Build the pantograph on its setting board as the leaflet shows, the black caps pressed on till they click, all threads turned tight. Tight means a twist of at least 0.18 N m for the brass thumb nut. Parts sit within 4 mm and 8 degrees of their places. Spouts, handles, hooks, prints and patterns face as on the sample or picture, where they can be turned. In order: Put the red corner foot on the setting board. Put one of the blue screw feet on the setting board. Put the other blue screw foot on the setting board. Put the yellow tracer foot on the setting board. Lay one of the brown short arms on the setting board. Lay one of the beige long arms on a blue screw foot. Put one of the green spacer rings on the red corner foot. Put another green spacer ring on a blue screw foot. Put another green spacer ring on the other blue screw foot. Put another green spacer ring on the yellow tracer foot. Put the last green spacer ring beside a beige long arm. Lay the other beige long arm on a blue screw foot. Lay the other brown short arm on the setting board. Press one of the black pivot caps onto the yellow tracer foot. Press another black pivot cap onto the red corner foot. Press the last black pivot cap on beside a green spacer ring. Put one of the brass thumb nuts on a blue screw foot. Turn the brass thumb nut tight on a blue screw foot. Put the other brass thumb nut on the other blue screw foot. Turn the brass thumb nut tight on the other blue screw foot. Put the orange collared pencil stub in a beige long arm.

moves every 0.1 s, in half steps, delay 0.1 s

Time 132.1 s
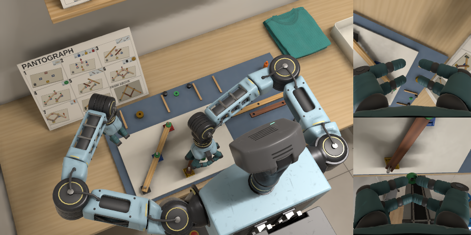C564 R518830364510598481592499539011t519486608i519514609m481506607r481495607e580762414 L439821388500600500427500568020t519518609i519482609m481481609r481518609e428756313

R443504462
R468512479
R487512491
hold
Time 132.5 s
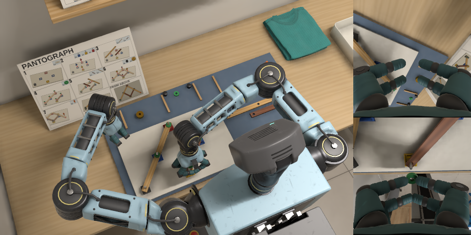C564 R509831358509598481592499539011t519486608i519514609m481506607r481495607e568763408 L439821388500600500427500568020t519518609i519482609m481481609r481518609e428756313

hold
hold
hold
hold
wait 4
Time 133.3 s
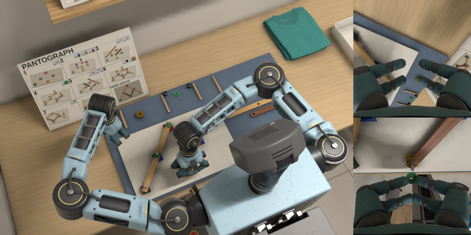C564 R508832358508598480592500538011t519486608i519514609m481506607r481495607e568764408 L439821388500600500427500568020t519518609i519482609m481481609r481518609e428756313

R504498500
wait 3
Rt500506497i500489492
hold
hold
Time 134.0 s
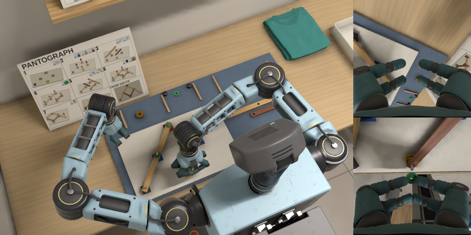C564 R508832358508598480592500538011t519486608i519513609m481506607r481495607e568764408 L439821389500600500427500568020t519518609i519482609m481481609r481518609e428756313

hold
hold
hold
R503510499
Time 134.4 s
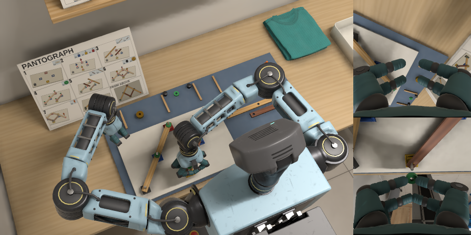C564 R508832358508598480592500538011t519486609i519513609m481506607r481495607e568764408 L439821388500600500427500568020t519518609i519482609m481481609r481518609e428756313

R502522501
R502530501
R502530501500498500500
R502528501
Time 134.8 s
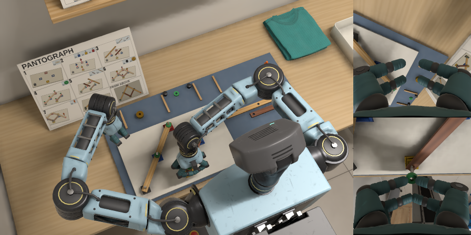C564 R508835358508598480592500538011t519486609i519513609m481506607r481495607e568765408 L439821388500600500427500568020t519518609i519482609m481481609r481518609e428756313

R503524499
R503526499500500500500
R503530499
R503530499
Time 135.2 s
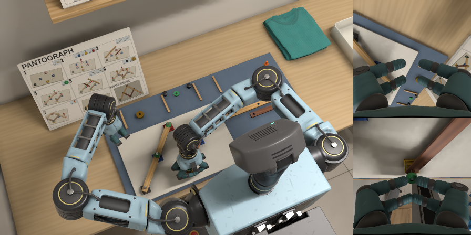C564 R508839358509598480592500539011t519486609i519513609m481506607r481495607e567767407 L439821388500600500427500568020t519518609i519482609m481481609r481518609e428756313

R503526499
hold
hold
hold
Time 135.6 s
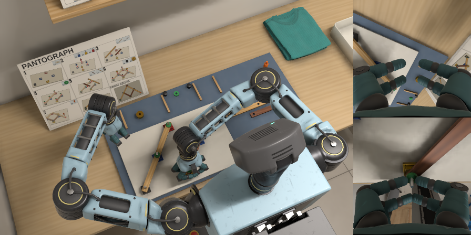C564 R508843358509598480592499539011t519486609i519513609m481506607r481495607e567769407 L439821389500600500427500568020t519518609i519482609m481481609r481518609e428756313

hold
R503500499t500505497i500492494m500495496r500505496
Rt500502499i500497498m500498499r500502499
Rt500499500i500501500m500501500r500499500
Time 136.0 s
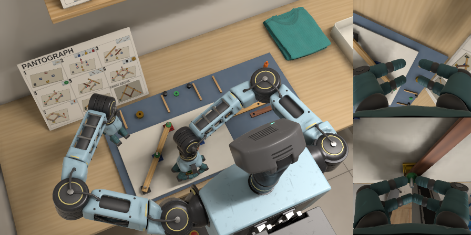C564 R508843358509598480592500539011t519486609i519513609m481506608r481495607e567769407 L439821388500600500427500568020t519518609i519482609m481481609r481518609e428756313

Rt500496500i500504500m500503500r500497500
Rt500494500i500506500m500505500r500495500
Rt500494500i500506500m500511500r500488500
Rt500498500m500511501r500489501
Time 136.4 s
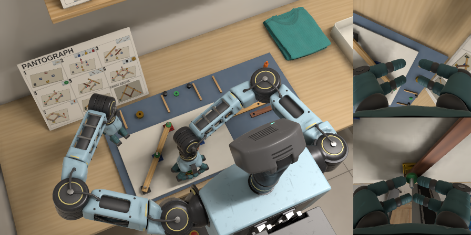C564 R508843358509598480592500539019t519482609i519517609m481509608r481491608e567769407 L439821389500600500427500568020t519518609i519482609m481481609r481518609e428756313

hold
hold
hold
R503496499
R503486499
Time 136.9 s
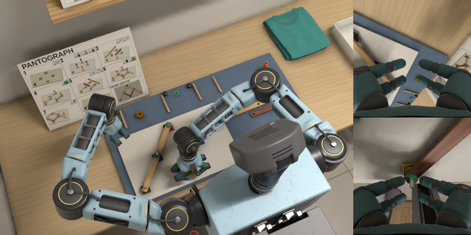C564 R508843358509598480592500539023t519481609i519520609m481519609r481481609e567769407 L439821388500600500427500568020t519518609i519482609m481481609r481518609e428756313

R504472500
R512454508500494500500
R521440520502486501500
R538438539504474502500
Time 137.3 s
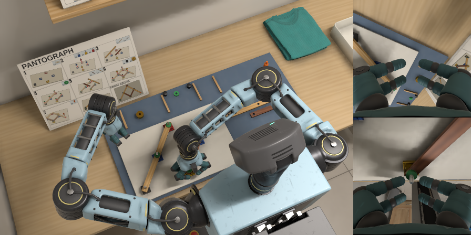C564 R509840359509598480592500539023t519481609i519520609m481519609r481481609e568768408 L439821388500600500427500568020t519518609i519482609m481481609r481518609e428756313

R554446554505462503500
R563460565505456503500
R570474571505452503500 L504498500
R570482573505452503500 L512500508
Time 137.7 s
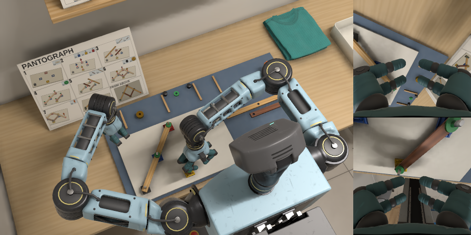C564 R515831366510598484584500554023t519481609i519520609m481519609r481481609e575762412 L439821388500600500427500568020t519518609i519482609m481481609r481518609e428756313

R571486573505450503500 L521504520501500498500
R570488575504450504500 L542512541504500496500
R570488575504450504500 L562518560508500493500
R570488575504450504500 L579524580511500492500
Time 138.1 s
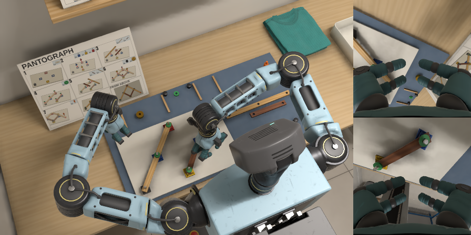C564 R526829378511599490567500575023t519481609i519520609m481519609r481481609e588760416 L441822391501600501427500568020t519518609i519482609m481481609r481518609e428755316

R570488575504450504500 L591526591512500490500
R568488574504452504500e586486503 L596530598513500488500
R568488574503452504500 L600530599513500487500
R566488573502452505500 L602530600515500488500
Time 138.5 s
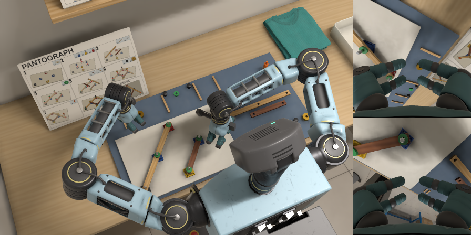C564 R537827390510599495544500590023t519481609i519520609m481519609r481481609e602758418 L454826405506600506427500568020t519518609i519482609m481481609r481518609e432756329

R565488575502450505500 L602530600515500488500
R565488575502450505500 L602530600514500489500
R565488575502450505500 L602530600514500489500
R565488575502452505500 L601530602515500488500
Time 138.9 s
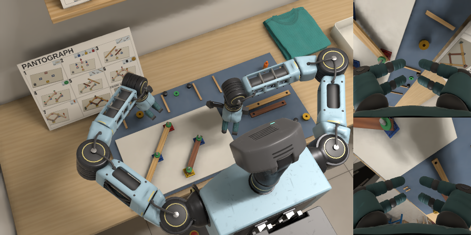C564 R547825403508600498518501598023t519481609i519520609m481519609r481481609e617758416 L470831421512598512427501568020t519518609i519482609m481481609r481518609e439760343

R562488576502452505500 L600530599515500488500
R561488575501452507500 L596530598515500488500
R561488575501450507500 L591530591514500489500
R560488573499450506500 L579530580513500491500
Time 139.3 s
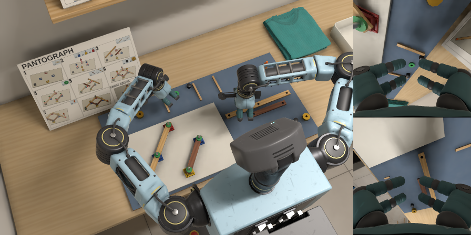C564 R557823415504600500492501600023t519481609i519520609m481519609r481481609e630759413 L486836437519596519427501568020t519518609i519482609m481481609r481518609e451765356

R555488568500454504500 L566530565511500492500
R544490556500462504500 L543530544
R531492540501472503500 L524526523
R518496522 L509518509
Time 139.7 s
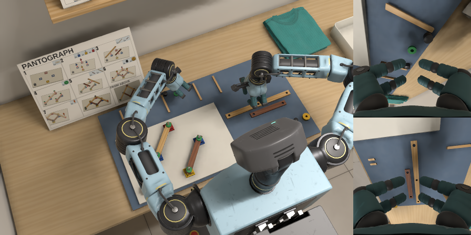C564 R565822427501600500467501594023t519481609i519520609m481519609r481481609e639760408 L497841449523594523427501569020t519518609i519482609m481481609r481518609e463771364

L502508501
R502498501
hold
hold
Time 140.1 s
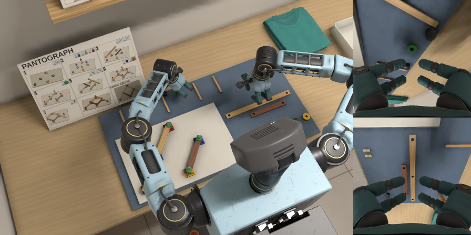C564 R568821430500600500461500592023t519481609i519520609m481519609r481481609e641760407 L498843451523594524427500569020t519518609i519482609m481481609r481518609e465773365

hold
hold
R497498496 L497498496
R496498496
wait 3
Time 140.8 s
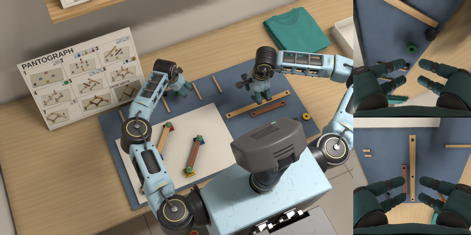C564 R567821429500600500461500592023t519481609i519520609m481519609r481481609e640760407 L498843451523594525427500569020t519518609i519482609m481481609r481518609e465773365

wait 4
L500508496
L501520494
L501534494
L500540496
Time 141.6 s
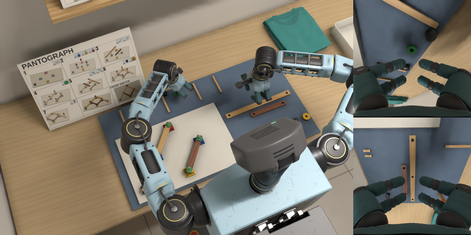C564 R567821429500600500461500592023t519481609i519520609m481519609r481481609e640760407 L498844451523594525427500568020t519518609i519482609m481481609r481518609e465774365

L500538496
L499530497
L499518497
hold
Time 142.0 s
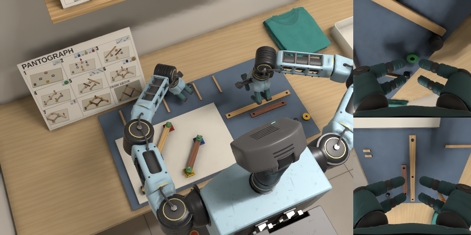C564 R567821429500600500461500592023t519481609i519520609m481519609r481481609e640760407 L498850450523594524427500569020t519518609i519482609m481481609r481518609e467777365

hold
hold
hold
Lt500495500i500505500m500505500r500495500
hold
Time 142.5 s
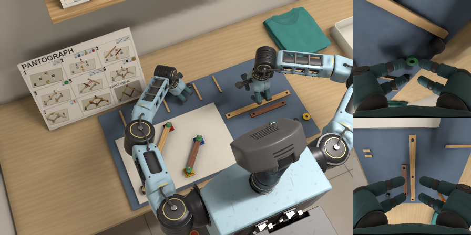C564 R567821429500600500461500592023t519481609i519520609m481519609r481481609e640760407 L498852450523594525427500568020t519518609i519482609m481481609r481518609e467778365

Li500505500m500505500
Lt500495500i500505500m500505500r500495500
Lt500501500i500499500m500505500r500495500
Li500499500m500505500
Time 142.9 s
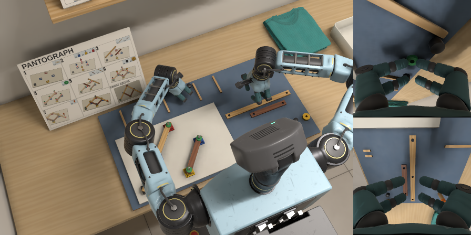C564 R567821429500600500461500592023t519481609i519520609m481519609r481481609e640760407 L498851450523594525427500568011t519513609i519486610m481487609r481513609e467778365

Lm500505500r500495500
Lm500505500r500495500
Lm500505500
Lt500499499i500501499m500501499r500499499
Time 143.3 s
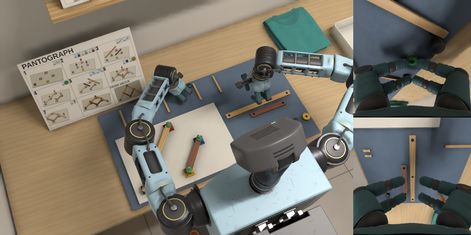C564 R567821429500600500461500592023t519481609i519520609m481519609r481481609e640760407 L498852450523594525427500568013t519515609i519486609m481493609r481507609e467778365

Lt500497498i500504497m500503497r500498497
Li500504498
Lt500497499i500505498m500503497r500497497
Lm500503498r500496498
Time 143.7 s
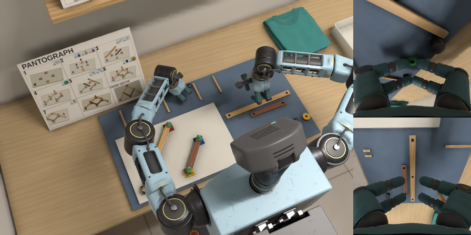C564 R567821429500600500461500592023t519481609i519520609m481519609r481481609e640760407 L498852450523594525427500568012t519514608i519486608m481494608r481507607e467778365

L500492496i500506497m500504497r500496498
L500478496t500496498
L497454487502502501500t500495497i500507496m500505497r500495497
L493426474502508501500
L487414446500520500500i500508495m500506496r500494496e436442472
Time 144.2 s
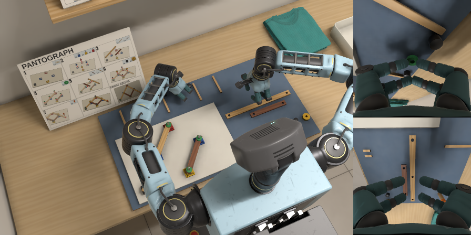C564 R567821430500600500461500592023t519481609i519520609m481519609r481481609e640760407 L498848450523594525427500569011t519514609i519487609m481494608r481506607e466776365

Re497492501 L481418417500532500500t500494496i500509493m500507495r500493495
L477436390498544499500
L472458374498550499500
L471474367498552499500
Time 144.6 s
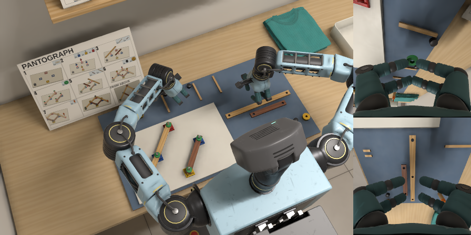C564 R567821429500600500461500592023t519481609i519520609m481519609r481481609e640759407 L496836437527594521440499580011t519514609i519486609m481494608r481506607e454767358

L470482364498554499500
L471486362498554499500
L469488361498554499500
L468488363498554499500
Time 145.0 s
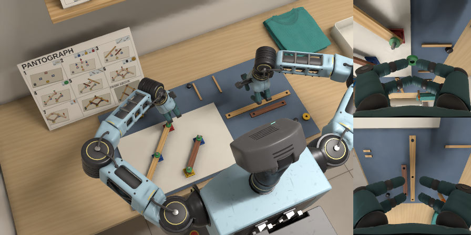C564 R567821429500600500461500592023t519481609i519520609m481519609r481481609e640759407 L491833416531594513465498594011t519514609i519486609m481494608r481506607e440764344

L468488363496554500500
L468488363496554500500
L468488363496554500500
L468488363498554499500
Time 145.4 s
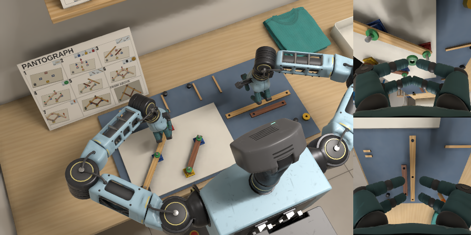C564 R567821429500600500461500592023t519481609i519520609m481519609r481481609e640759407 L486831395534594504493499600011t519514609i519486609m481494608r481506607e432764329

L465488364498554499500
L465488364498554499500
L465488364497554501500
L465490364497556501500
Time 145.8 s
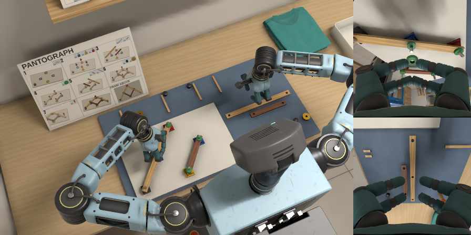C564 R567821429500600500461500592023t519481609i519520609m481519609r481481609e640759407 L480829374533594494521499598011t519514609i519486609m481494608r481506607e427765312

L463490365497556501500
L464498370496552500500
L466508380496548500500
L474520404497538501500
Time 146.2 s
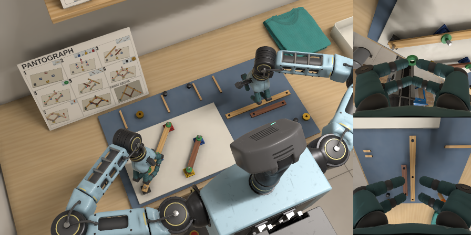C564 R567821429500600500461500592023t519481609i519520609m481519609r481481609e640759407 L474828353530594485548499588011t519514609i519486609m481494608r481506607e427766294

L483530436498526499500
L491528464
L496520485
hold
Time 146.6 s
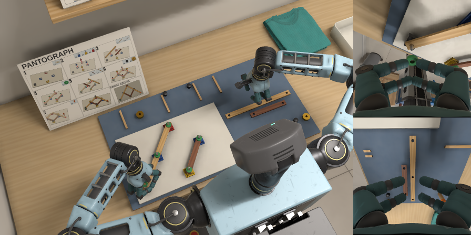C564 R567821429500600500461500592023t519481609i519520609m481519609r481481609e640759407 L471832343528594480560499580011t519514609i519487609m481494608r481506607e430767283

L501502498499502502500
hold
hold
L501500498500500500500
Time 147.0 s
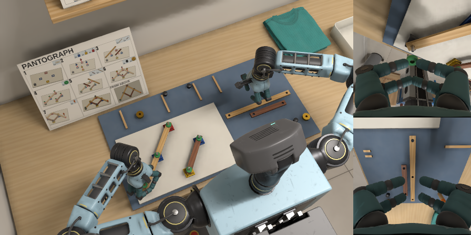C564 R567821429500600500461500592023t519481609i519520609m481519609r481481609e640759407 L471833343527594480560500580011t519514609i519487609m481494608r481506607e430768283

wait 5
L503498499
Li500510493m500507495
L504500500
hold
L503500499
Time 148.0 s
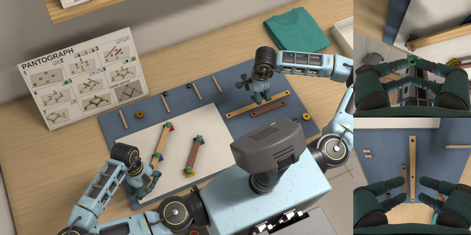C564 R567821429500600500461500592023t519481609i519520609m481519609r481481609e640759407 L471833343527594480560500580011t519514609i519487609m481495608r481506607e430768284

hold
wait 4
L500508500
L498516499
L497524501
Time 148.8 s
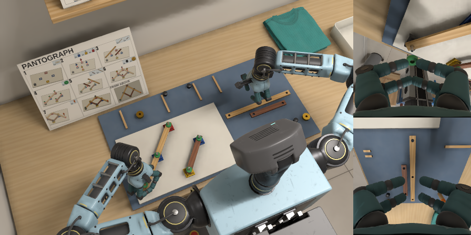C564 R567821429500600500461500592023t519481609i519520609m481519609r481481609e640759407 L472833343527594480560500580011t519514609i519487609m481495608r481506607e430768284

L496528498
L498526499
L501522498
L501520498
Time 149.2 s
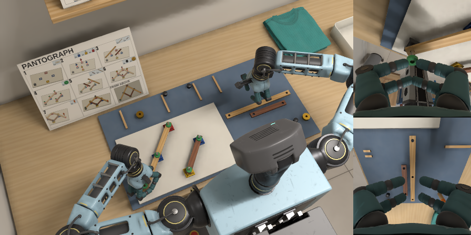C564 R567821429500600500461500592023t519481609i519520609m481519609r481481609e640759407 L471837343527594479560500580011t519514609i519487609m481495608r481506607e429768285

L501522498
L501520498
L500518500
hold
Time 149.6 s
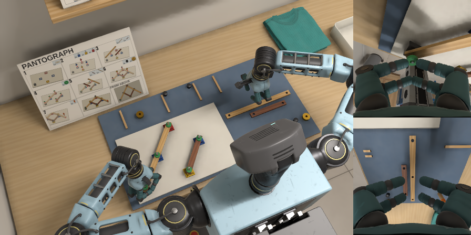C564 R567821429500600500461500592023t519481609i519520609m481519609r481481609e640759407 L471841343527594479560500580011t519514609i519487609m481495608r481506607e429769286

L501506498
hold
hold
hold
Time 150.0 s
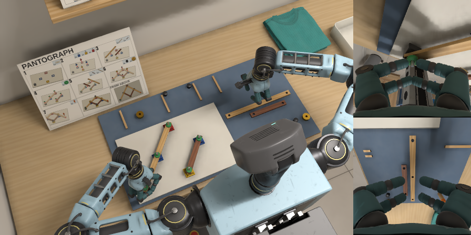C564 R567821429500600500461500592023t519481609i519520609m481519609r481481609e640759407 L471842343527594480560500580011t519514609i519487609m481495608r481506607e429769286

Lt500495497i500508495m500506496r500495496
Lt500498499i500503498m500502499r500498499
Lt500501500i500499500m500499500r500501500
Lt500504500i500496500m500497500r500503500
Lt500506500i500494500m500495500r500505500
Lt500506500i500494500m500488500r500512500
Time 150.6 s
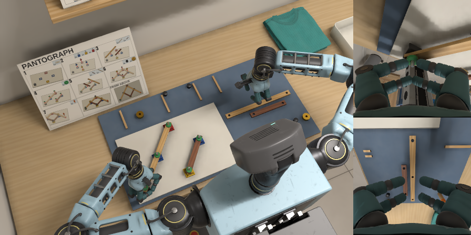C564 R567821429500600500461500592023t519481609i519520609m481519609r481481609e640759407 L471843343527594480560500580013t519515609i519486609m481493608r481507608e429769286

Lt500503500r500511501
Lm500491501r500509501
hold
hold
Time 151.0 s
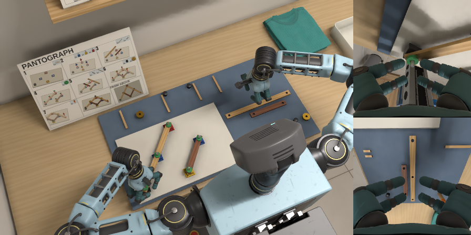C564 R567821429500600500461500592023t519481609i519520609m481519609r481481609e640759407 L471842343527594480560500580024t519520609i519480609m481482609r481518609e429769286

hold
Lm500499500
L501498498
L501488498
L500478500
L495470502502508501500
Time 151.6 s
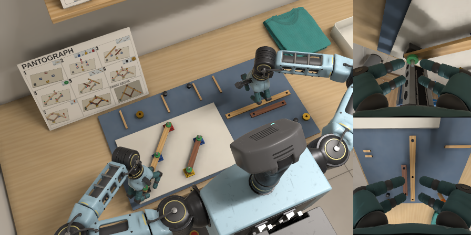C564 R567821429500600500461500592023t519481609i519520609m481519609r481481609e640759407 L471842343527594480560500580024t519520609i519480609m481480609r481520609e429769286

L487470503503520504500
L479472507504532504500
L473474509505542507500
L468476511507546508500
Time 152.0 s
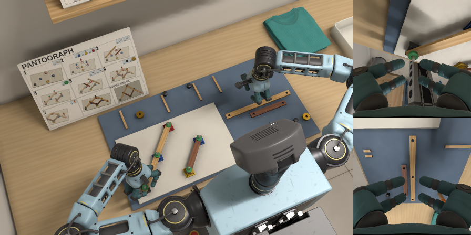C564 R567821429500600500461500592023t519481609i519520609m481519609r481481609e640759407 L469837344523595478569500573024t519520609i519480609m481480609r481520609e429768286

L466478510507550508500
L465480512508550506500
L464480513508550506500
L464480513509550504500
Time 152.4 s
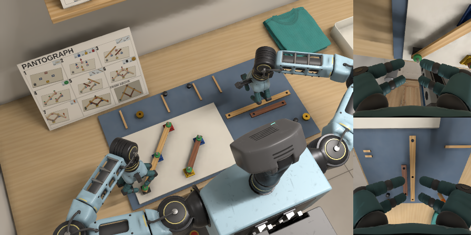C564 R567821429500600500461500592023t519481609i519520609m481519609r481481609e640759407 L463834346514596477586500552024t519520609i519480609m481480609r481520609e429768287

L464482513509550504500
L464482513509550504500
L464482513510550503500
L463482515510550503500
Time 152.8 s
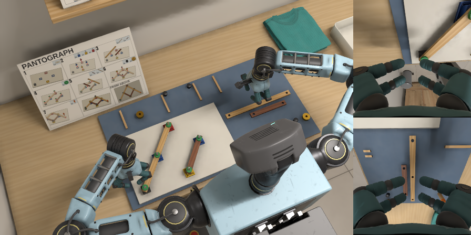C564 R567821429500600500461500592023t519481609i519520609m481519609r481481609e640759407 L457831348506598480596500526024t519520609i519480609m481480609r481520609e428767288

L462482517510550503500
L462482517511550501500
R501500498 L462482517511550501500
R497508496 L462480517511550501500
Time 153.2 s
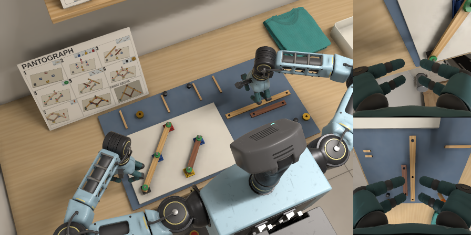C564 R567821429500600500461500592023t519481609i519520609m481519609r481481609e640759407 L451828351500599485600499499024t519520609i519480609m481480609r481520609e429767287

R492518494 L464482518511550501500
R480538490 L464482518510550498500
R471558486 L463482520510550498500
R462576483 L463482520511550496500
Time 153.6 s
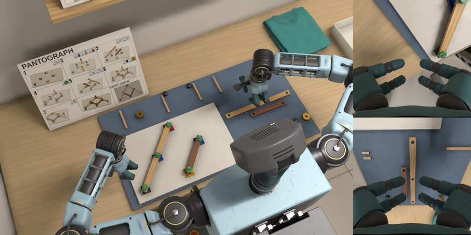C564 R565825428500600500461500592023t519481609i519520609m481519609r481481609e639760408 L445826354497600491596500472024t519520609i519480609m481480609r481520609e429766285

R458586481 L465482520511550496500
R462584481 L465480520509550496500
R468576484 L467482521509548496500
R479560487 L472484520507542495500
